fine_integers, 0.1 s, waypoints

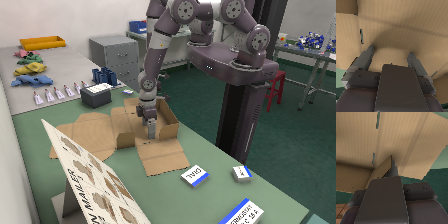R 380 -92 25, 9 3 -100, 36 -93 1, 0. L 459 123 15, 0 0 -100, -7 -100 0, 93. Base. Camera 679 837 545, -34 -79 -51, -92 38 2
38050,-9178,2529,-30775,-5675,-1514,0,45893,12349,1485,-31395,1033,44,9298,0,0,0

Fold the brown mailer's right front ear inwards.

40197,-6625,2629,-30904,-4771,-1361,0,45790,12398,672,-31430,1044,102,9400,4,10,7
